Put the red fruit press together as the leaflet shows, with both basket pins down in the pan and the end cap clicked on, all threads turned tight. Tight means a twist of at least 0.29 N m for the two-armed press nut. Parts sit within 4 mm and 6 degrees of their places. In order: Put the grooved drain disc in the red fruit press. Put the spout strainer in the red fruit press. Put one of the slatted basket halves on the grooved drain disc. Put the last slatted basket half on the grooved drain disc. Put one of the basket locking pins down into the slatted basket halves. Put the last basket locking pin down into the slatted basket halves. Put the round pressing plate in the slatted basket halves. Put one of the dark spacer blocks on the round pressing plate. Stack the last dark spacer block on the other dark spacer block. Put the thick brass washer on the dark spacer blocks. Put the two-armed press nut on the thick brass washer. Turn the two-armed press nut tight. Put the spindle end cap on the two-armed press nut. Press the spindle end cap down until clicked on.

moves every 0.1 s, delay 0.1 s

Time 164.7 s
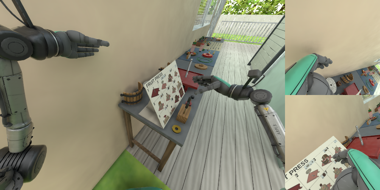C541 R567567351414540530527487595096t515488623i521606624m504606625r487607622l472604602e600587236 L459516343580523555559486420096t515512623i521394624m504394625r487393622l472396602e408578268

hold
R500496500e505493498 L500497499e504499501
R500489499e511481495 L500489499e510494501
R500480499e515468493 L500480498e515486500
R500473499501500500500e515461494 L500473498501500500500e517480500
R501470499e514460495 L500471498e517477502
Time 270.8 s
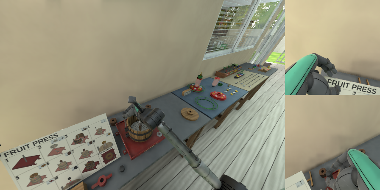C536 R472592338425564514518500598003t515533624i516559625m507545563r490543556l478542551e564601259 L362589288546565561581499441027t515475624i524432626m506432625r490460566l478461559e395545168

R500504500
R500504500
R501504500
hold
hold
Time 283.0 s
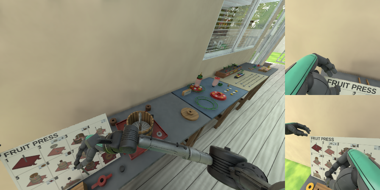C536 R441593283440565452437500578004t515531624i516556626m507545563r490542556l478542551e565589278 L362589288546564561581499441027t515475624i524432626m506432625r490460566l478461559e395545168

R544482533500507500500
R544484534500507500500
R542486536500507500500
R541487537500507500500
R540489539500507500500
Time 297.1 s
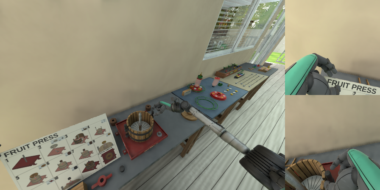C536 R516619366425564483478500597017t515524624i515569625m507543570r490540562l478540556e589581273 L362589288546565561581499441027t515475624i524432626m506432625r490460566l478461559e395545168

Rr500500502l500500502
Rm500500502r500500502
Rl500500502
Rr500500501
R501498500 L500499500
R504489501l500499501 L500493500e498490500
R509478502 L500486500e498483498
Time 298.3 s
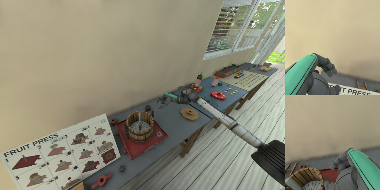C536 R523602368425564483478499598017t515524624i515569625m507543574r490540566l479539560e595574274 L362579288546565561581499441027t515475624i524432626m506432625r490460566l478461559e395539167

hold
L500500500
hold
hold
B500497502
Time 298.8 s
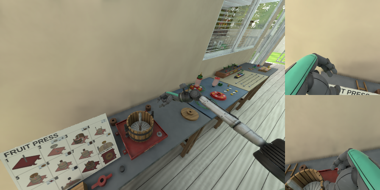C536 R524600368425564483478500597017t515524624i515569625m507543574r490540566l479539560e597573274 L362578288546565561581499441027t515475624i524432626m506432625r490460566l478461559e395538167

B500489509
B501476519
B502464528
B503454535
B503449539
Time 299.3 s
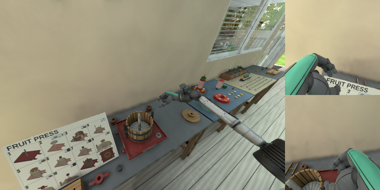C536 R524600368426565483477500597017t515524624i515569625m507543574r490540566l479539560e597573273 L362579288546564561581498441027t515475624i524432626m506432625r490460566l478461559e394539168

B503447541
R500500501 B503449539
B503455535
B503464529
B502475520
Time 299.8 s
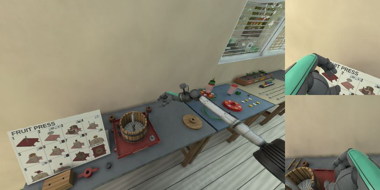C536 R524600368425564483478500597017t515524624i515569625m507543574r490540566l479539560e594573273 L362577288546565561581499441027t515475624i524432626m506432625r490460566l478461559e392538168

B501487510
hold
hold
hold
hold
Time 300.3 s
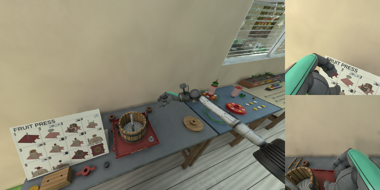C536 R524600368425564483478500597017t515524624i515569625m507543574r490540566l479539560e597573274 L362578288546564561581499441027t515475624i524432626m506432625r490460566l478461559e396538167

hold
R512505501499503499500t500498500i500502500
R522510500499507496500t500492500i500508500
R533515500498512494500t500487500i500513500
R541519500498515492500t500484500i500516500
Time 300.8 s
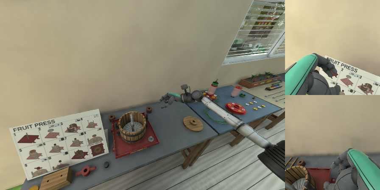C536 R529603368427567487484501599024t515519624i515575625m507543574r490540566l479539560e598572272 L362578288546565561581499441027t515475624i524432626m506432625r490460566l478461559e395538167

R547522500498517492500t500484500i500516500
R551524500497518491500t500489500
R551525501497518491500t500494500
R551524502497518491500
R550524501497518491500
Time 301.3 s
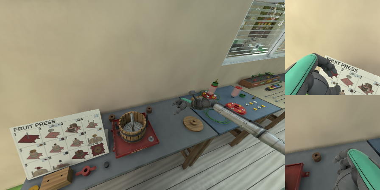C536 R554615369436577504514506599052t515501625i515593625m507543574r490540566l479539560e608568263 L362578288546565561581499441027t515475624i524432626m506432625r490460566l478461559e395538167

R550523501497518491500
R549524501497518490500
R550525501497518490500
R550525501497518490500e501500498
R550524502497518491500
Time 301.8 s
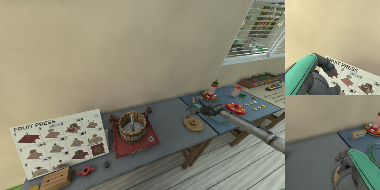C536 R580628371453586518545507589052t515500625i515593625m507543574r490540566l479539560e611567259 L362578288546564561581499441027t515475624i524432626m506432625r490460566l478461559e395538167

R549524502497518491500
R548525502497518491500
R543527503498516491500
R534530504498514493500
R518529504499509495500
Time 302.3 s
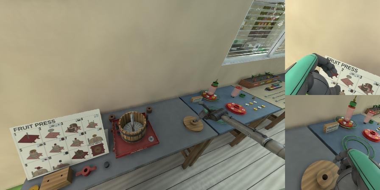C536 R605641372473593525570502572052t515500625i515593625m507543574r490540566l479539560e608570260 L362578288546565561581499441027t515475624i524432626m506432625r490460566l478461559e395538167

R504524504
R497514503
R498505501500500500500
hold
hold
hold
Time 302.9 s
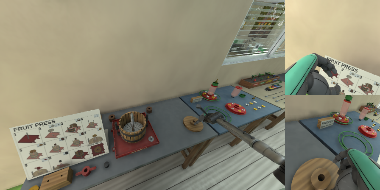C536 R607649373477594525574500568052t515500625i515593625m507543574r490540566l479539560e603575264 L362578288546565561581499441027t515475624i524432626m506432625r490460566l478461559e395538167

R495507503t500504500i500494500
R491515505
R490519506t500504500i500494500
R493516505t500504500i500494500
R496509503t500504500i500494500
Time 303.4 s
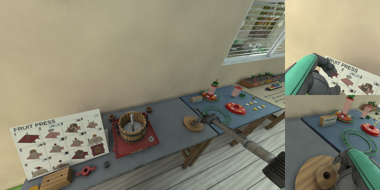C536 R604655375477594525574500568045t515504625i515586625m507543574r490540566l479539560e599577266 L362578288546565561581499441027t515475624i524432626m506432625r490460566l478461559e395538167

Rt500504500i500495500
Rt500504500i500495500
Rt500504500i500495500
Ri500495500
Rt500504500i500495500
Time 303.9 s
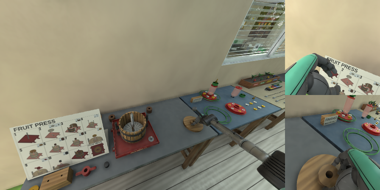C536 R604656376477594525574500568034t515511624i515577625m507543574r490540566l479539560e597579268 L362578288546565561581499441027t515475624i524432626m506432625r490460566l478461559e395538167

Rt500504500i500500501
R500500500t500499500i500501500
Rt501507499i501491498m500500499r500500499l500500499
Rt501517498i502482496m500500497r500500497l500500497
Rt502524496i503477494
Rt501523496m500500497r500500497l501500497
Rt501524496i502477495m500500497r500500497l501501497
Rm500500497
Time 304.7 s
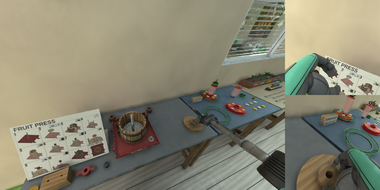C536 R604657376477594525574500568030t515514624i516574625m507543571r490540563l479539557e597579268 L362578288546565561581499441027t515475624i524432626m506432625r490460566l478461559e395538167

Rm500500497r500500497l500500498
R500499500t502524496m500500497l500500498
Rm500500497r500501497l500500498
hold
Ri504477494m500500497l500501499
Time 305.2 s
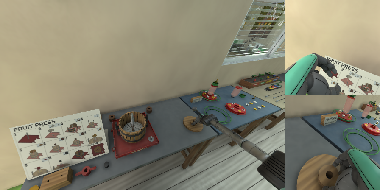C536 R604656376477594525574500568030t515513624i514574625m507543566r490541558l479540553e597579268 L362578288546565561581499441027t515475624i524432626m506432625r490460566l478461559e395538167

Rm500501498r499501499l500501499
hold
R500494500
R499485500m500501499r500501499l500501499
R497473500500499500500
R492461499500498500500e520484492
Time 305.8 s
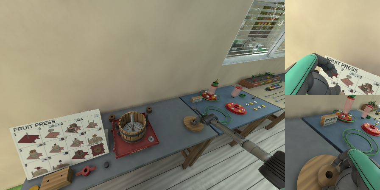C536 R604654375477594525574500568031t515513624i515574625m507545563r490542557l478541551e598578267 L362578288546565561581499441027t515475624i524432626m506432625r490460566l478461559e395538167

R481455496500495500500
R469454494500492500500
R460456492499490500500
R458457492499489500500
R457458492500489501500
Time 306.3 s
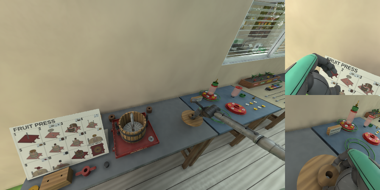C536 R592634373475594523567500574031t514513624i516574625m507545563r490542556l478542551e607570262 L362578288546565561581499441027t515475624i524432626m506432625r490460566l478461559e395538167

R457458492500489501500
R457458492500489500500
R458457493500489500500e502489506
R457457493500489501500e500490509
R457458492499489501500
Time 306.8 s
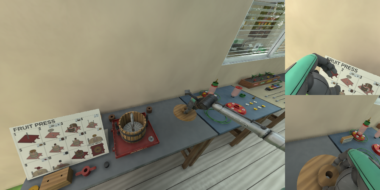C536 R571613369471594518552500585031t514513624i516574625m507545563r490542556l478542551e610565262 L362578288546565561581499441027t515475624i524432626m506432625r490460566l478461559e395538167

R455462491499489500500
R453463491500489500500
R450467491500488501500
R449471491500487501500t503524495r500501500
R447477490500487500500
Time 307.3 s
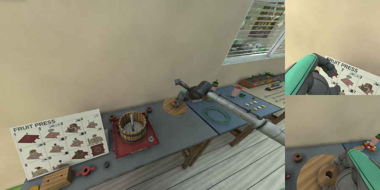C536 R548594365468594512535500594031t514513624i516574625m507545563r490542556l478542551e607564268 L362578288546565561581499441027t515475624i524432626m506432625r490460566l478461559e395538167

R445481490500486500500e481502522
R444485490500486500500
R443489489500486501500
R442493488499486501500
R442496489500486501500
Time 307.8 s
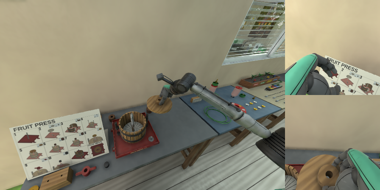C536 R520586359467594504512500599031t515514624i516574625m507545563r490543556l478542551e597566279 L362578288546565561581499441027t515475624i524432626m506432625r490460566l478461559e395538167

R442498489500486500500
R442500489500486500500
R444502489500486500500e468501517
R449506490500487501500e471501514
R463511493500491501500
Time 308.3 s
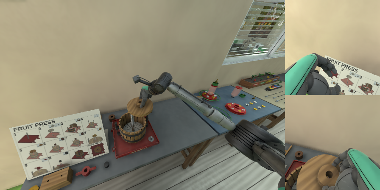C536 R491585353467594495487501599031t515514624i516574625m507545563r490543556l478542551e580569289 L362578288546565561581499441027t515475624i524432626m506432625r490460566l478461559e395538167

R481517496500495501500
R495516499
hold
hold
hold
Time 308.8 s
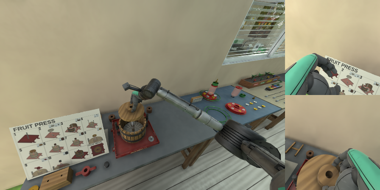C536 R481592351467594492478501598031t515514624i516574625m507545563r490543556l478542551e574571290 L362578288546565561581499441027t515475624i524432626m506432625r490460566l478461559e395538167

hold
R500505498501500501500
R500511497501500502500
R501515497500500502500
R501515499
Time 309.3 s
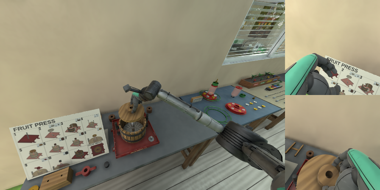C536 R481594350465594493478499598031t515514624i516574625m507545563r490543556l478542551e576572289 L362578288546565561581499441027t515475624i524432626m506432625r490460566l478461559e395538167

R501521500500500499500
R500528500501500498500
R499534500501500498500
R499537500501500497500
R500537500501500497500
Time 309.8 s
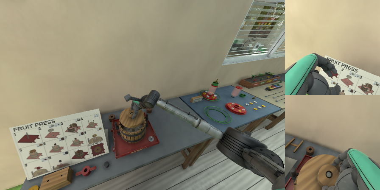C536 R481606350466594493478499598031t515514624i516574625m507545563r490543556l478542551e575577286 L362578288546565561581499441027t515475624i524432626m506432625r490460566l478461559e395538167

R501537499501500497500e496507495
R501537499501500497500
R500536500501500497500
R500536500500500497500
R500533500
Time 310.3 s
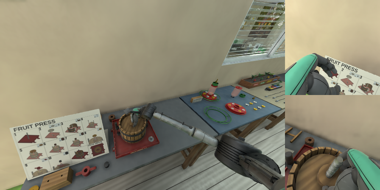C536 R481626351471596495478499597031t516514624i516574625m507545563r490543556l478542551e573581283 L362578288546565561581499441027t515475624i524432626m506432625r490460566l478461559e395538167

R501525500
R501517499
R501508500
R501503500
R501501500500501500500
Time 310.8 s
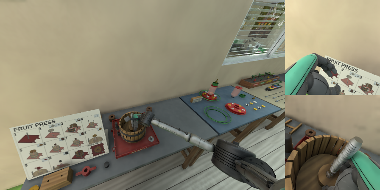C536 R480638350473596495477499597031t516514624i516574625m507545563r490543556l478542551e570585281 L362578288546565561581499441027t515475624i524432626m506432625r490460566l478461559e395538167

hold
hold
hold
Rt501512499i501488498
Rt500499500i500499500
Ri500501500
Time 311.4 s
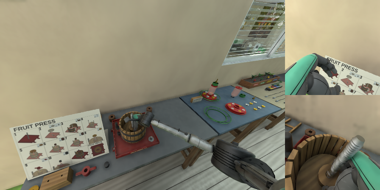C536 R480638350474596495478499598031t516513624i516575625m507545563r490543556l478542551e570585281 L362578288546564561581499441027t515475624i524432626m506432625r490460566l478461559e395538167

Rt500499500i500501500
Rt500499500i500502500
Rt500498500i500502500
Rt500493500i500510500m500499504r500498503l500499503
Ri500511500m500498507r500499503l500498504
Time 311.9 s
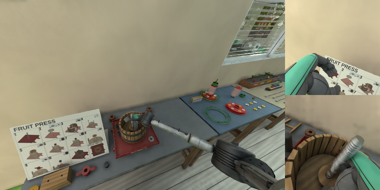C536 R480638350473596495478499598036t516510624i515578626m507545563r490543556l478542551e570585281 L362578288546564561581499441027t515475624i524432626m506432625r490460566l478461559e395538167

Rt500496500m500498507r500498507l501498508
Rm500500506r500499505
Rm500501505r500500503l501499505
Rr500500502l500500505
Rr500500502l500500505
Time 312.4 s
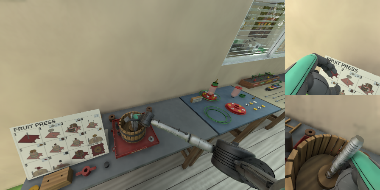C536 R481638350473596495478499598046t516505624i515588626m507544573r490541564l479539560e570585281 L362578288546564561581499441027t515475624i524432626m506432625r490460566l478461559e395538167

Rt499501500
Rr500499501
R501499500l501500502
R501491500500500502500l501500500
R501480501499500504500l501499499
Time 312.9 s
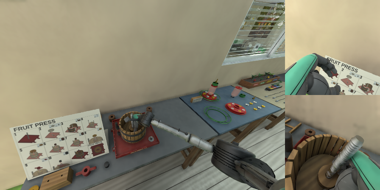C536 R481638350473596495478499598046t515505624i515588626m507544574r490540566l479539565e570585281 L362578288546564561581499441027t515475624i524432626m506432625r490460566l478461559e395538167

R502468501498500508500e514491503
R502460501498499511500l500500498
R505455501498499513500l500500498
R508453501497500512500l500500498
R515453503498500509500l500500498
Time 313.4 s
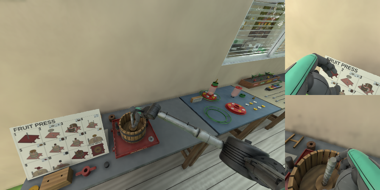C536 R482620351458591492478498598046t515505624i515588626m507544574r490540566l479538562e577581281 L362578288546565561581499441027t515475624i524432626m506432625r490460566l478461559e395538167

R521453505499500505500
R525453506
R524453506l500501499e519478505
R518455504
R511458502
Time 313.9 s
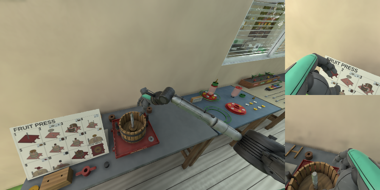C536 R492596353453588491479498598046t515505624i515588626m507544574r490540566l479539560e587573282 L362578288546564561581499441027t515475624i524432626m506432625r490460566l478461559e395538167

R505466501
R501476500
R500487500
hold
R500499501
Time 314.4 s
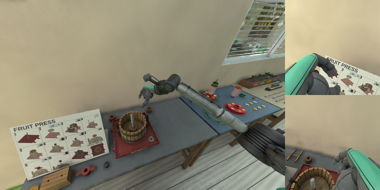C536 R494583353453588491478498598046t515505624i515588626m507544574r490540566l479539560e588568285 L362578288546565561581499441027t515475624i524432626m506432625r490460566l478461559e395538167

hold
hold
B501500503
B503499513
B506496527
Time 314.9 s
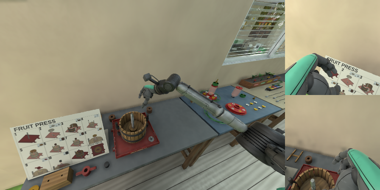C536 R494583354453588491478498598046t515505624i515588626m507544574r490540566l479539560e588567285 L362578288546564561581499441027t515475624i524432626m506432625r490460566l478461559e395538168

B509493542
B512491554
B514490564
B516489572
B518489578
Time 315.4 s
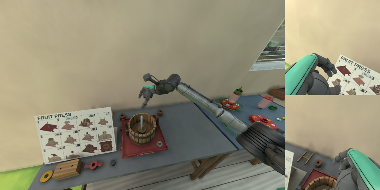C536 R494583354453588491478498598046t515505624i515588626m507544574r490540566l479539560e589568282 L362578288546565561581499441027t515475624i524432626m506432625r490460566l478461559e393538169

R499500500 B519489580
B518489579
B517489575
B515490568
B513491559
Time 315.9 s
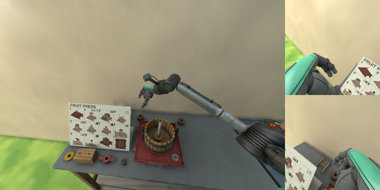C536 R494583354453588491478499598046t515505624i515588626m507544574r490540566l479539560e589567282 L362578288546565561581499441027t515475624i524432626m506432625r490460566l478461559e393538169

B510493547
B507494534
B504497518
hold
hold
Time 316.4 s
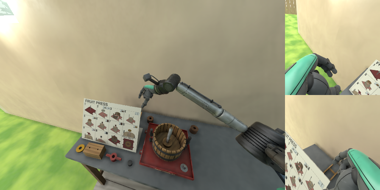C536 R494583353453588491478499598046t515505624i515588626m507544574r490540566l479539560e588567285 L362578288546565561581499441027t515475624i524432626m506432625r490460566l478461559e395538167

hold
hold
hold
hold
R512500500500502501500t500495500i499505500
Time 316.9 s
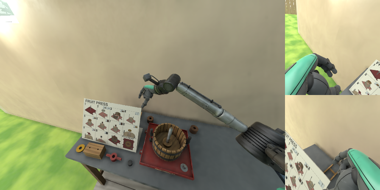C536 R494583354453588491478498598046t515505624i515588626m507544574r490540566l479539560e588568285 L362578288546565561581499441027t515475624i524432626m506432625r490460566l478461559e395538167

R524500500500504502500
R539500501500506503500
R549500501499507504500i500501500
R557501501499508505500
R559503501499508505500
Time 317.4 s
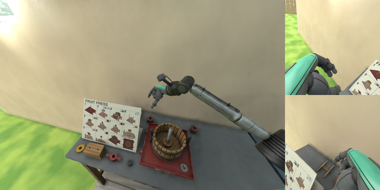C536 R511583354448585495487498599053t515501624i515593626m507544574r490540566l479539560e598567278 L362578288546564561581499441027t515475624i524432626m506432625r490460566l478461559e395538167

R558506501500508505500
R557509502500508505500
R557514502499508505500e527479466
R556518501499508505500
R555523501500509505500
